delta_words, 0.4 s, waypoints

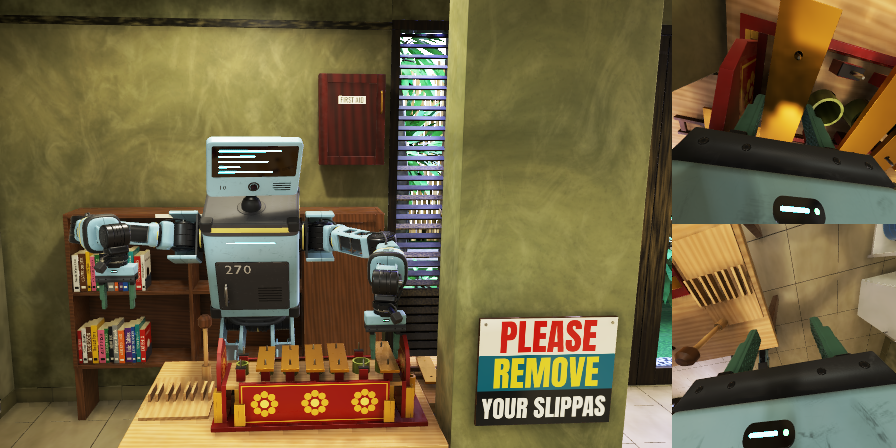R -641 525 1668, 0 100 0, -100 0 -6, 70. L 139 630 1556, 0 100 0, -100 0 -7, 52. Base. Camera 1538, 0 17 99, 100 -1 0

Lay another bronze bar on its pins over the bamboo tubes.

R right 0 L open 15 B500500500
